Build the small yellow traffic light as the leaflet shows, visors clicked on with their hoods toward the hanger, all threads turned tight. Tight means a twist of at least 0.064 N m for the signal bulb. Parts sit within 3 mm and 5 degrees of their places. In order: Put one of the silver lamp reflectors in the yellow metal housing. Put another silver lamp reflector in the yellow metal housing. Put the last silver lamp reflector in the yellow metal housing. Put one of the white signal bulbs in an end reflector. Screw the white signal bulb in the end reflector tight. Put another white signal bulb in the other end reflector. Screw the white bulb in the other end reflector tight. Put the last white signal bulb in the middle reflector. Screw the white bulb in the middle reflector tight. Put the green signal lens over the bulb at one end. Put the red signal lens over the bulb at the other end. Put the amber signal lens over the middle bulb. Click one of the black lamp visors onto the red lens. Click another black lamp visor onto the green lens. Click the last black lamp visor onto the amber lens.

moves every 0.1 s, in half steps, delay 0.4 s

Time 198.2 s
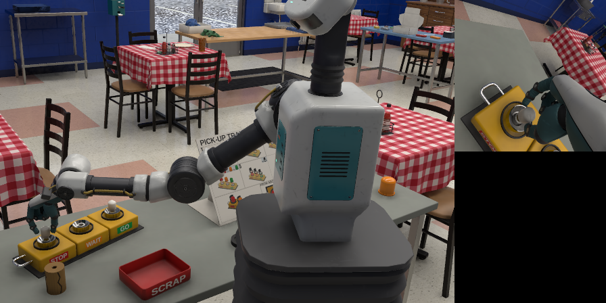C522 R378690563500600500405500531011t502529624i528565625m506545569r490541562l479541556e480637542

Rt511507499
Rt511508498i495493497
Rt511508498
Rt512509497i494492496
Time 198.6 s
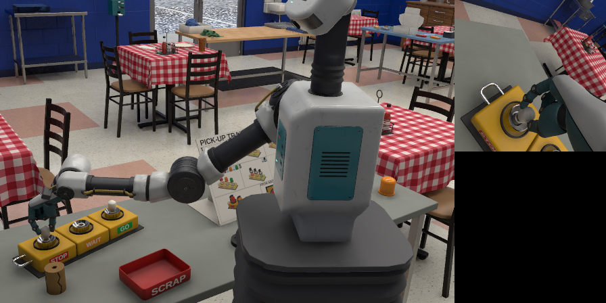C522 R378690563500600500405500531001t501535624i527558624m506545569r490541562l479541556e480637542

Ri494491496
Rt511511496i494491496
Rt510513496i495490497
Rt509513496
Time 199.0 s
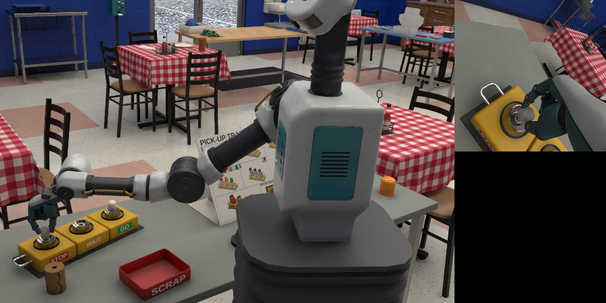C522 R378690563500600500405500531006t505532624i525561625m506545569r490541562l479541556e480637542

Rt503500499i497501500
Rt501496500i499504500
Rt500495500i500505500
Rt496497500i504503500
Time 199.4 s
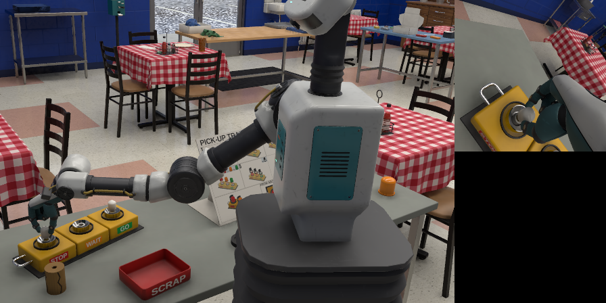C522 R378690563500600500405500531010t514530624i516564625m506545569r490541562l479541556e480637542

Rt490500500i509500500
Rt486505500i514495500
Rt487508500i513493500
Rt494509499i506492499
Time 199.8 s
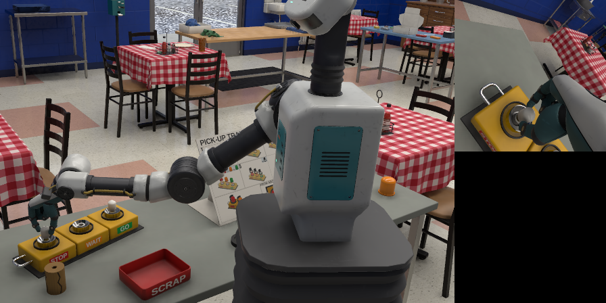C522 R378690563500600500405500531017t514525624i516569625m506545569r490541562l479541556e480637542

Rt502511499i498490498
Rt509512498i493487496
Rt512509499i494490497
R502496498
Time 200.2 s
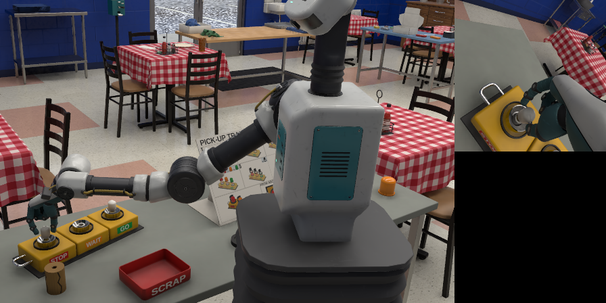C522 R378690563500600500405500531007t499532624i531562625m506545569r490541562l479541556e480637542

Ri496493498
Rt511508498i495493497
Rt512509497i494493496
Ri493492496
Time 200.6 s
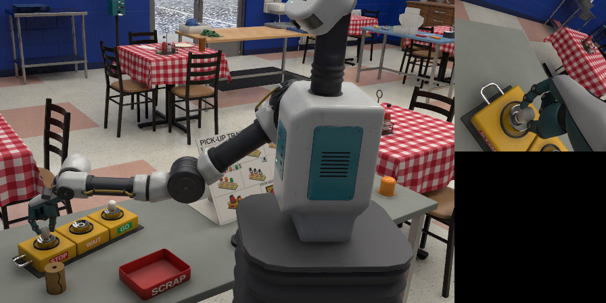C522 R378690563500600500405500531002t503534624i527558624m506545569r490541562l479541556e480637542

Rt512511496i494491496
Rt511512496i495490496
Rt510513496i497489497
Rt504500499i496501500
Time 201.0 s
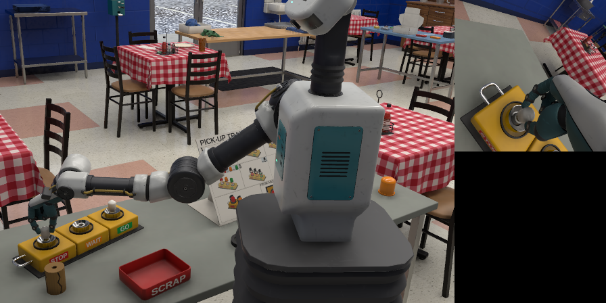C522 R378690563500600500405500531007t507531624i523562625m506545569r490541562l479541556e480637542

Rt502498499i498503500
Rt500495500i499505500
Rt498496500i502503500
Rt493499500i507501500
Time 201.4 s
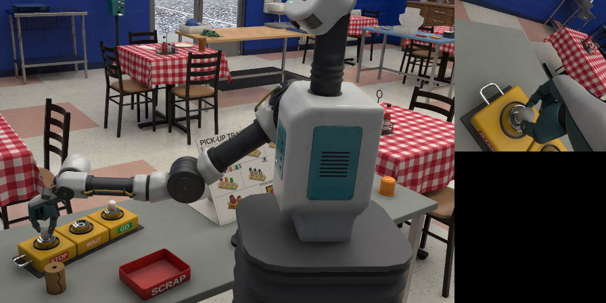C522 R378690563500600500405500531010t514530624i516564625m506545569r490541562l479541556e480637542

Rt487503500i512497500
Rt486507500i514494500
Rt490508500i509492500
Rt499510500i502491499
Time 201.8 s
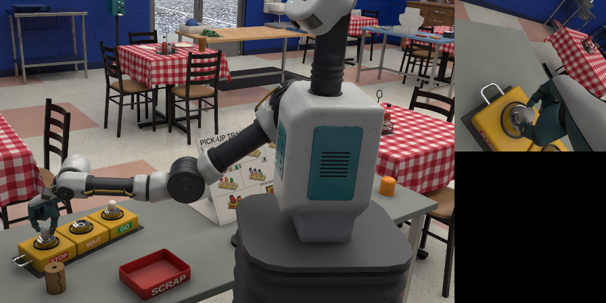C522 R378690562500600500405500531017t514525624i516569625m506545569r490541562l479541556e480637542

Rt507512499i495488497
Rt510513498i493487496
Rt511508499i495492497
R502496498t511507499i495493497
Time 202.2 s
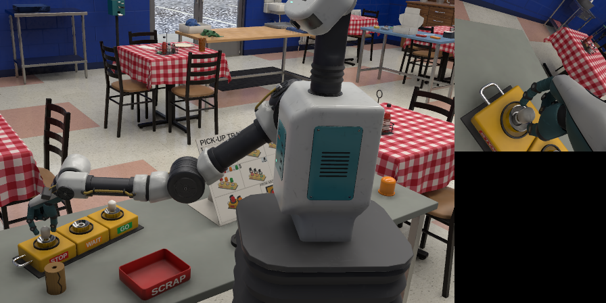C522 R378690563500600500405500531005t499533624i530561625m506545569r490541562l479541556e480637542

Rt512507499i495493497
Rt512508498i495493497
Rt512509497i494492496
Rt512510496i494491496
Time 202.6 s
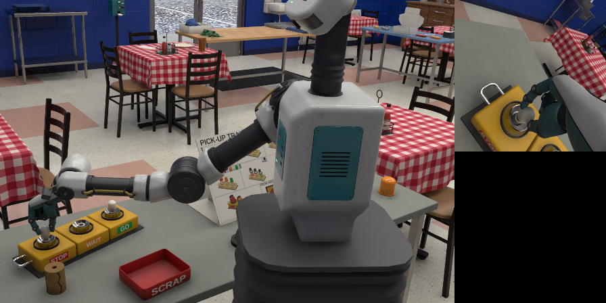C522 R378690563500600500405500531002t502535624i527558625m506545569r490541562l479541556e480637542

Rt511512496i494490496
Rt510513496
R504496498i498489497
Rt502499499i498502500
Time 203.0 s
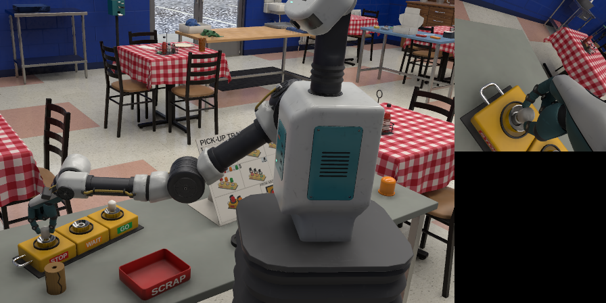C522 R378690563500600500405500531008t508531624i523562625m506545569r490541562l479541556e480637542

Rt501496499i499505500
Rt499495500
Rt495497500i505502500
Rt489501500i510499500
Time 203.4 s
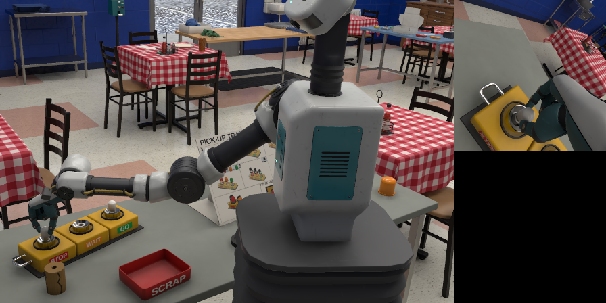C522 R378690563500600500405500531010t515529624i516565625m506545569r490541562l479541556e480637542

Rt485506500i514495500
Rt487508500i512493500
Rt496509500i505492499
Rt504511499i497489498
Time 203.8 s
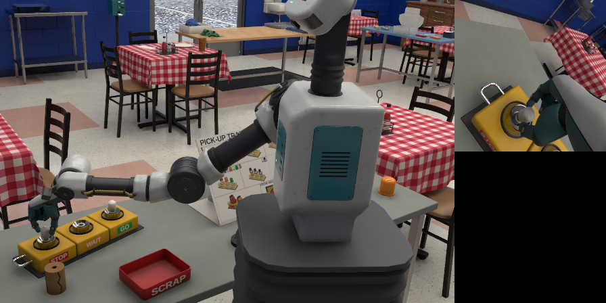C522 R378690563500600500405500531016t510525624i520568625m506545569r490541562l479541556e480637542

Rt510513498i493487496
Rt511508499i494491497
Rt511507499
Ri495493497
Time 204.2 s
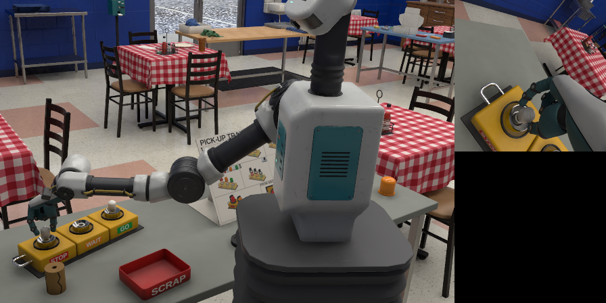C522 R378690563500600500405500531003t500535624i530559624m506545569r490541562l479541556e480637542

R502496498t511508498i495493497
Rt511509497i494492496
Rt512510496i494492496
Rt512511496i494491496
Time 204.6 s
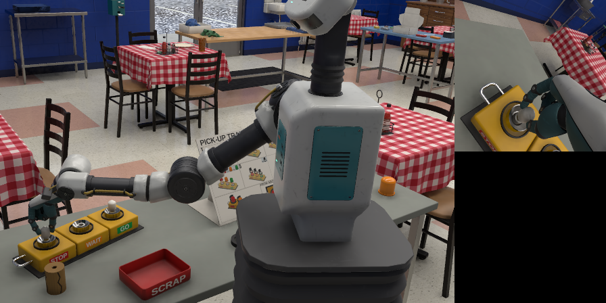C522 R378690563500600500405500531003t503534624i527558624m506545569r490541562l479541556e480637542

Rt511512496i495490496
Ri496489497
Rt503500499i496501500
Rt501497499i498504500
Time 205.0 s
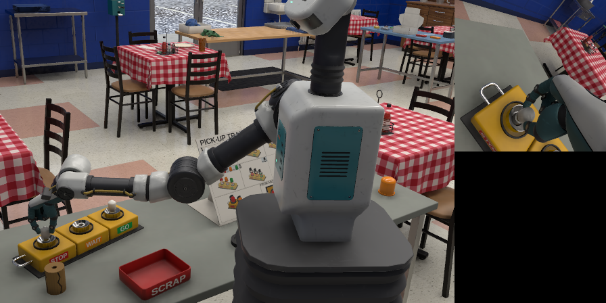C522 R378690563500600500405500531008t508531624i522562625m506545569r490541562l479541556e480637542

Rt500495500i500505500
Rt497497500i503503500
Rt492499500i509500500
Rt487504500i513496500
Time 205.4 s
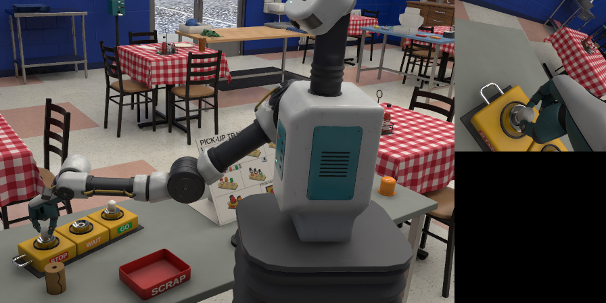C522 R378690563500600500405500531011t515529624i515565625m506545569r490541562l479541556e480637542

Rt486507500i513493500
Rt492508500i508492500
Rt501510500i500490499
Rt508513499i494488497
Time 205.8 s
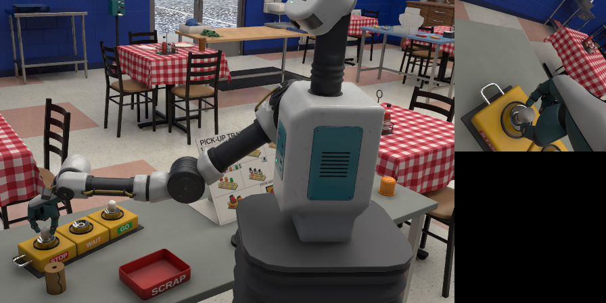C522 R378690563500600500405500531015t507526624i523568625m506545569r490541562l479541556e480637542

Rt510513498i493488496
Rt511508499i495493497
hold
Rt512507498i495493497
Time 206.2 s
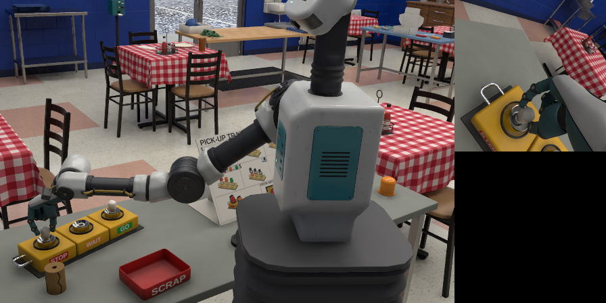C522 R378690563500600500405500531002t501535624i529557624m506545569r490541562l479541556e480637542

Ri494493496
Rt512509497i494492496
Rt512511496i494491496
Rt511512496i495490496
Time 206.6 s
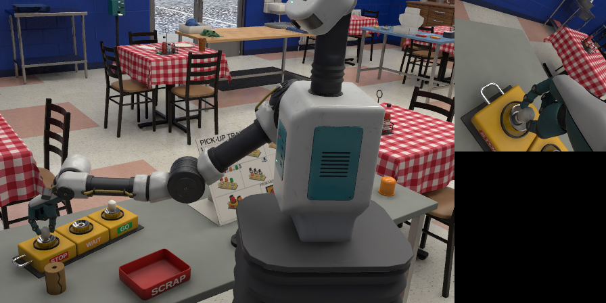C522 R378690563500600500405500531004t504533624i526559625m506545569r490541562l479541556e480637542

Rt510513496i496489497
hold
Rt502498499i498502500
Rt500495499i499505499
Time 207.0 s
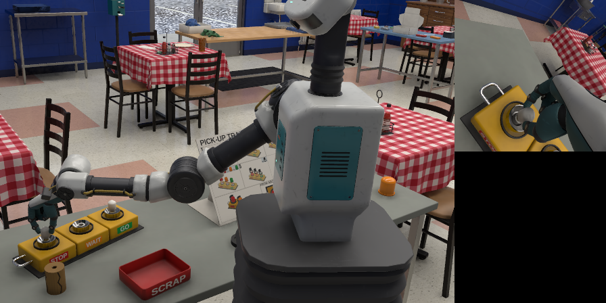C522 R378691563500600500405500531009t510530624i520563625m506545569r490541562l479541556e480637542

Rt498495499i500505499
Rt493498500i505502500
R502498500t488502500i511498500
Rt485507500i514494500
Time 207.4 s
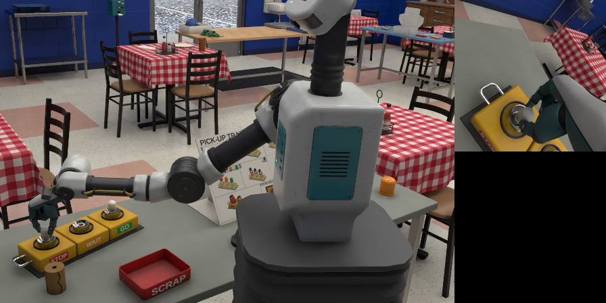C522 R378690563500600500405500531013t515528624i516566625m506545569r490541562l479541556e480637542

Rt489508500i510492500
R504496498t497509500i503491499
Rt506511499i496489498
Rt510513499i493488497
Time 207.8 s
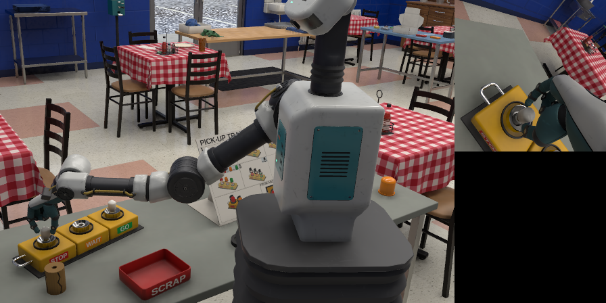C522 R378691563500600500405500531015t507526624i523568625m506545569r490541562l479541556e480637542

Rt511508500i495492498
Rt511507499
Rt512507499i496492497
Rt512508497i495492496
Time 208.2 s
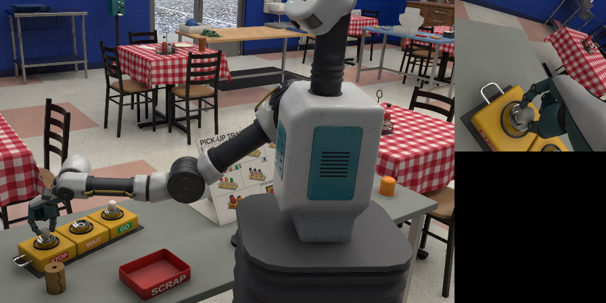C522 R378691563500600500405500531001t501536624i528558624m506545569r490541562l479541556e480637542

Rt512509497i494492496
Rt512510497i494491496
Rt512511496i494490496
Ri495490496
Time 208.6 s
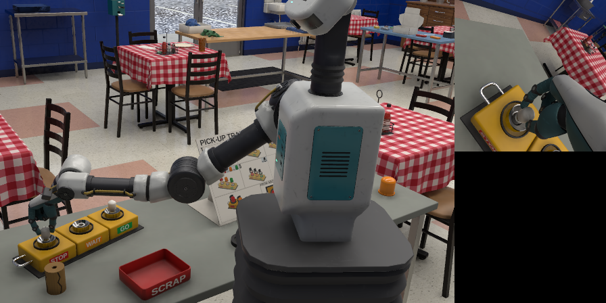C522 R378691563500600500405500531005t505533624i526560625m506545569r490541562l479541556e480637542

Rt509513496i496489496
Rt503499500i496501500
Rt501496500i498504500
Rt500495500i500505500
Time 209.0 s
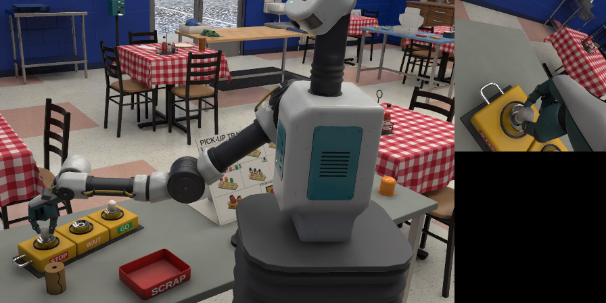C522 R378691563500600500405500531009t511530624i520563625m506545569r490541562l479541556e480637542

Rt497497500i504503500
Rt491500500i510499500
Rt486505500i514495500
Rt486507500i513493500
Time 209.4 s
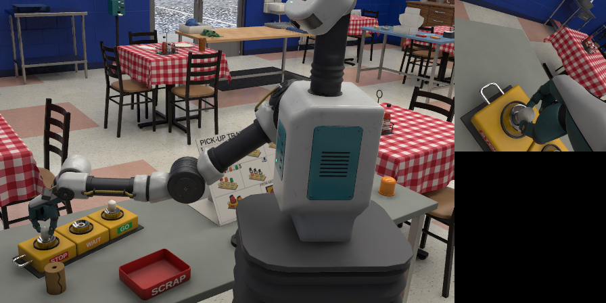C522 R378691563500600500405500531013t515528624i515567625m506545569r490541562l479541556e480637542

Rt493509499i506492499
Rt502511499i498490498
Rt509513498i493487497
Rt512508499
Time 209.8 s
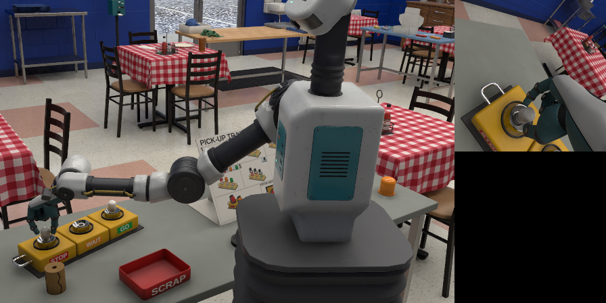C522 R378691563500600500405500531013t504528624i527566625m506545569r490541562l479541556e480637542

Ri495493498
Rt511507499
Rt511508498i495493496
Rt511509497i494492496
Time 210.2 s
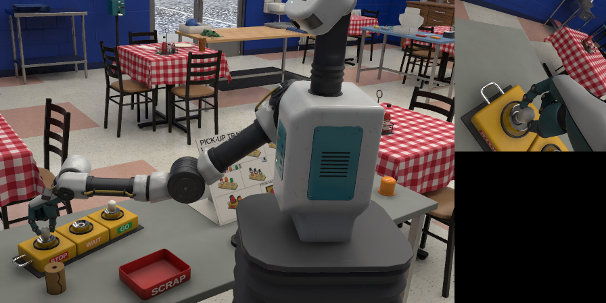C522 R378691563500600500405500531001t501535624i528558625m506545569r490541562l479541556e480637542

Rt512510497i494492496
Rt511511496i494491496
Rt510512496i495490496
Rt509513496
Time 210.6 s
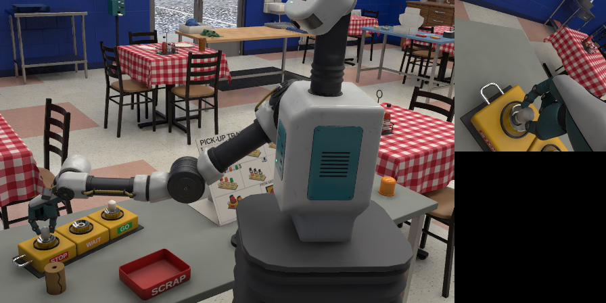C522 R378691563500600500405500531005t505532624i525560625m506545569r490541562l479541556e480637542

Rt504500500i497500500
Rt502497500i499502500
Rt500495499i499505500
Rt498496500i502503500
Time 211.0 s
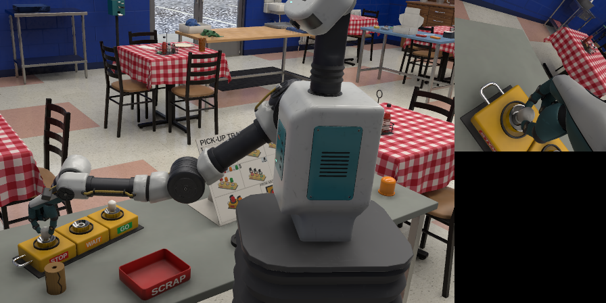C522 R378691563500600500405500531010t513530624i516564625m506545569r490541562l479541556e480637542

Rt493499500i507501500
Rt487503500i512497500
Rt486507500i514493500
Rt490508500i509492500
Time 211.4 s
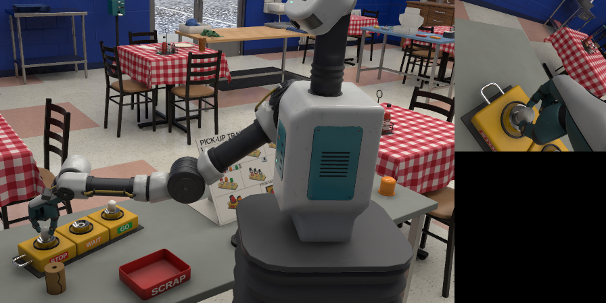C522 R378691563500600500405500531016t515526624i515569625m506545569r490541562l479541556e480637542

Rt499510500i502491499
Rt507512499i495489497
Rt510513498i493488496
R502496498t511508499i495492498
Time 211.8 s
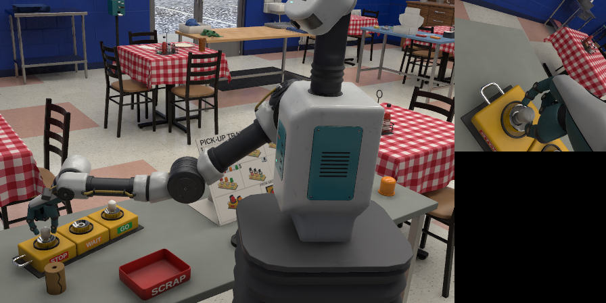C522 R378691563500600500405500531009t500530624i530563625m506545569r490541562l479541556e480637542

Ri495493498
Rt512507498i495493497
Rt511508497i494492496
Rt512509497i494492496
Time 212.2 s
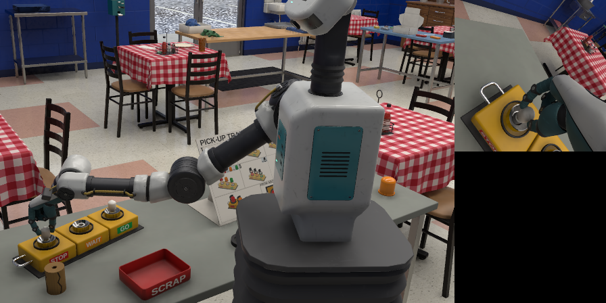C522 R378691563500600500405500531001t501536624i528558624m506545569r490541562l479541556e480637542

Rt511511496i494491496
Rt511512496i495490496
Rt510513496i496490497
hold
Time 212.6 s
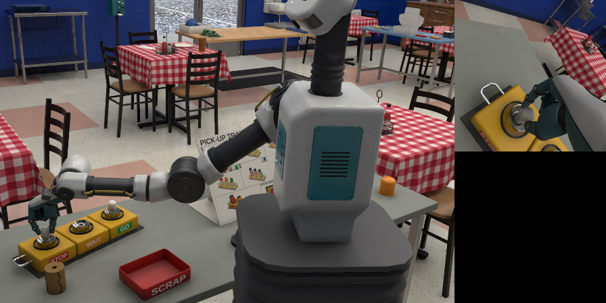C522 R378691563500600500405500531007t507531624i523561625m506545569r490541562l479541556e480637542

Rt502499500i497502500
Rt501496499i499504499
Rt499495499i500505499
Rt495497500i505503500
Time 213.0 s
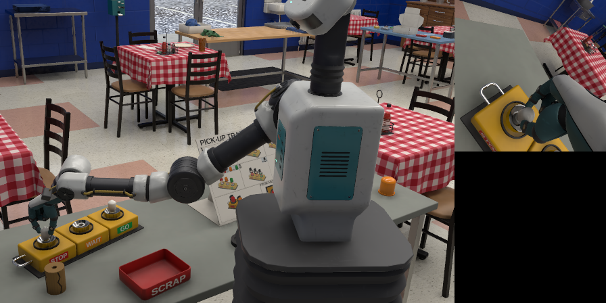C522 R378691563500600500405500531010t514530624i517564625m506545569r490541562l479541556e480637542

Rt489501500i510499500
Rt485506500i514494500
Rt487508500i512493500
Rt495509500i504492500
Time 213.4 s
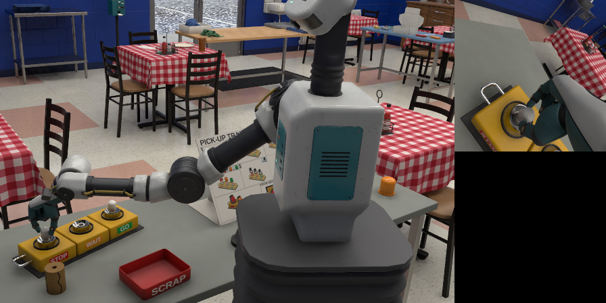C522 R378691563500600500405500531016t515526624i516568624m506545569r490541562l479541556e480637542

Rt504511499i497489498
Rt510513498i493487496
Rt512508499i495491497
R502496498
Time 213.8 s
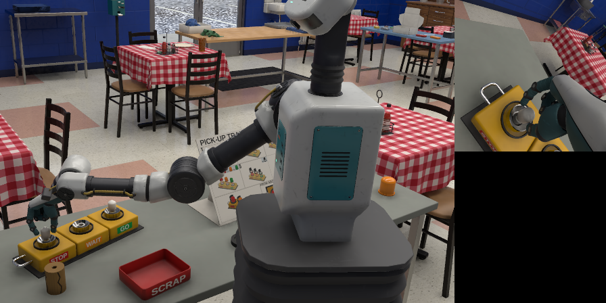C522 R378691563500600500405500531007t499532624i531562625m506545569r490541562l479541556e480637542

Rt511507499i495493498
Rt511508498i494493497
Rt512508497i494493496
Rt513509497i494492496
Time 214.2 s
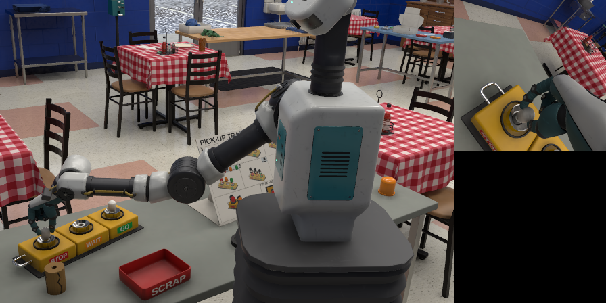C522 R378691563500600500405500531002t502535624i528558624m506545569r490541562l479541556e480637542

Ri494491496
Rt513511497i495491497
Rt512512496i496490497
Rt507499500i496502500
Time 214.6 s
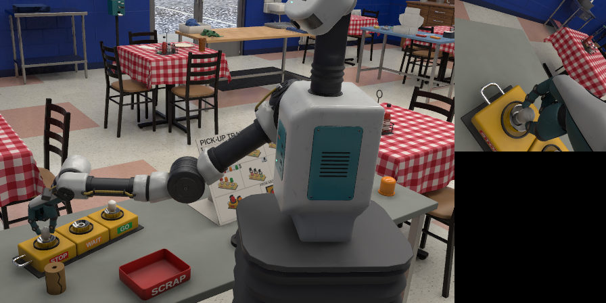C522 R378691563500600500405500531006t505532624i524561624m506545569r490541562l479541556e480637542

Rt505497500i497505500
Rt501495500i498506500
Rt497496500i502504500
Rt491499500i508501500
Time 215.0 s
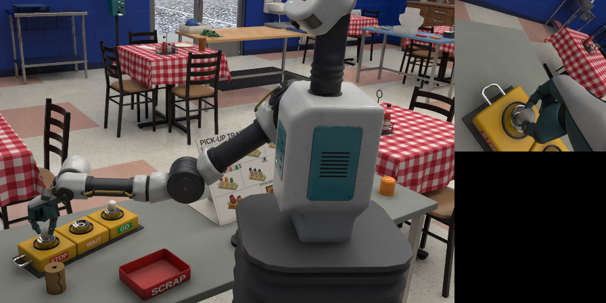C522 R378691562500600500405500530009t513530624i517563625m506545569r490541562l479541556e480637542

Rt486504500i513496500
Rt486507500i514493500
Rt492508500i508492500
Rt501510499i500490498
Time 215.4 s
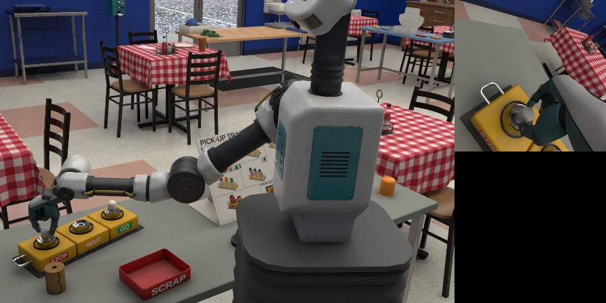C522 R378691563500600500405500531017t512525624i518569625m506545569r490541562l479541556e480637542

Rt508513499i494488497
Rt510512498i493488496
Rt511508499i495493498
hold
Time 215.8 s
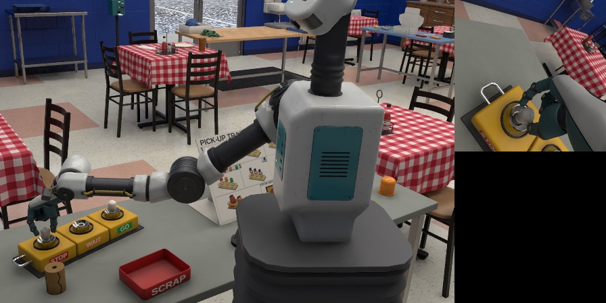C522 R378691563500600500405500531006t499532624i531562625m506545569r490541562l479541556e480637542

Rt512507498i495493497
Rt513508498i495493497
Rt514508497i494493496
Rt514509497i494493497
R502496502t514511497i494492497
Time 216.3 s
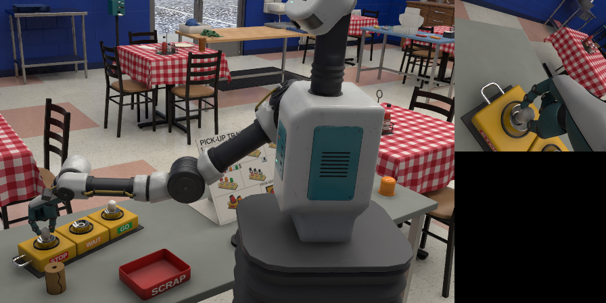C522 R378691563500600500405500531002t502535624i527558625m506545569r490541562l479541556e480637542

Ri495492497
Rt507512496
Rt500506497i498496498
Rt497495500i498504500
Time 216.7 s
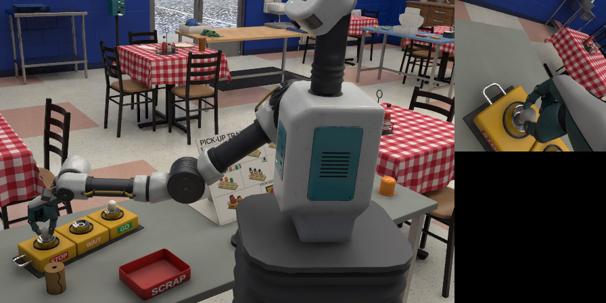C522 R378691561500600499405500530006t512532624i520560624m506545569r490541562l479541556e480637542

Rt496489501i498510501
hold
hold
hold
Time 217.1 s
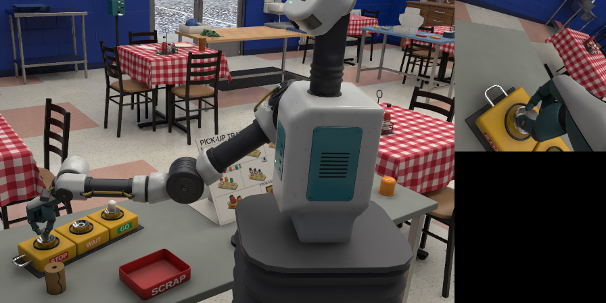C522 R377691561500600499405500530002t518535623i517559623m506545569r490541562l479541556e480637542

hold
hold
Rm500500502r500500501l500500501
Rt500500501i500500501r500499503l500500502
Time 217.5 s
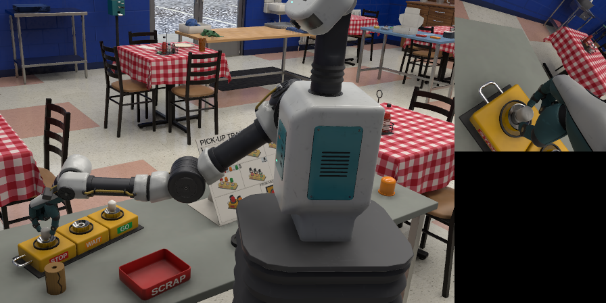C522 R378691563500600500405500531017t515525624i515569625m506545569r490541562l479541556e480637543

Rm500500502
R504486500t500493501i500507501m500500502
R504464498m500500502r500500501l500499501
R506434503500500504500m500500502
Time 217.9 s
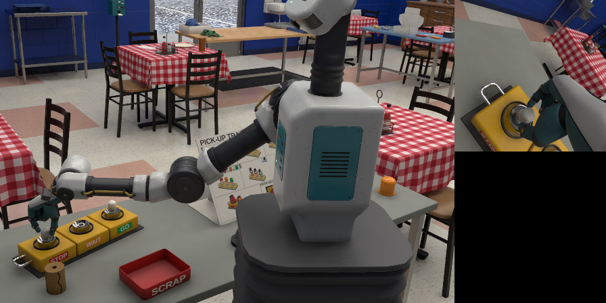C522 R378691563500600500405500531018t515524624i515569625m506545570r490541563l479541557e480637542

R515408512499502510500
R529396525496504519500m500499502l500499501
R542400536495504525500
R551404545495504531500
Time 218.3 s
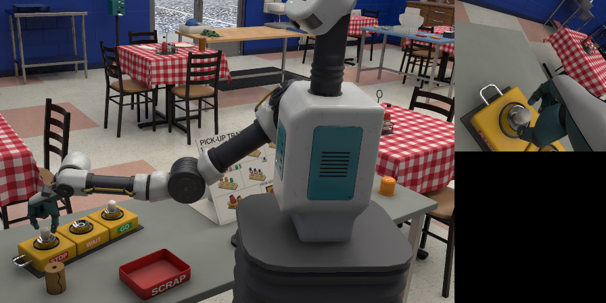C522 R378685563499600500405499531027t515518625i515576626m506545572r491540566l479540559e481638543

R556402550496506537500
R556398550496506539500
R556396550496506539500
R556398548498506536500
